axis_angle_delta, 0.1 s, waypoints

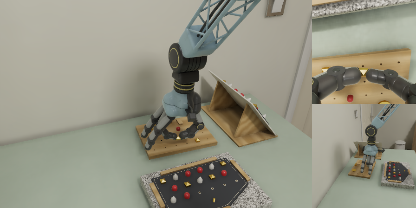R 793 -217 55, 3 5 -100, 42 90 6, 6, tips 0 -17 158, 30 100 174, 0 13 160, -30 104 172. Camera 204 274 640, 71 -49 -52, -57 -82 0

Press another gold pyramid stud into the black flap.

position: -5.9 2.5 2.4; rotation: 0.06 -0.02 -1.00 25.2; gripper: 0.0; thumb: 0.0 0.5 -0.3; index: 0.0 -0.5 0.3; middle: 0.0 -0.9 -0.5; ring: 0.0 -0.4 0.2
